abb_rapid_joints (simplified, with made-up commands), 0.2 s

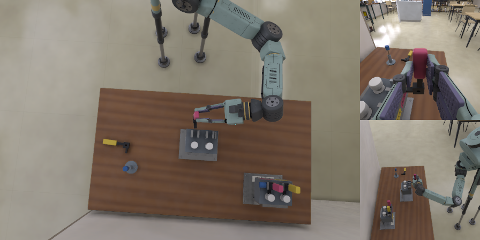R joints -62 77 63 91 38 83 59, 714 -24 253, -8 -95 -30, -100 8 0, 22. Torso joints 618. Base. Camera 825 -119 1146, -12 2 -99, 13 99 0
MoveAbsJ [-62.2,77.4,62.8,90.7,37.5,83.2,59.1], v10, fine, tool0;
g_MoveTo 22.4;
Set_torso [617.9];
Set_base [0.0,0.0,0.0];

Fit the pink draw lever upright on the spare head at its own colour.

MoveAbsJ [-61.1,77.7,62.8,89.1,37.8,83.4,59.6], v40, fine, tool0;
g_MoveTo 0.0;
